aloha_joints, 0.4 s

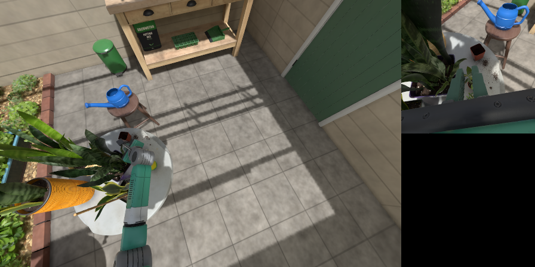R joints 83 -33 -88 88 16 -63 101, 428 410 825, 35 71 -61, 93 -36 11, 15. Torso joints 319. Camera 256 3 1527, 36 2 -93, 5 -100 0
[1.441, -0.569, -1.527, 1.538, 0.275, -1.100, 1.761, 0.13, 0.319]

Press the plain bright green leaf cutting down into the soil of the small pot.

[1.466, -0.589, -1.552, 1.521, 0.226, -1.102, 1.776, 0.12, 0.319]
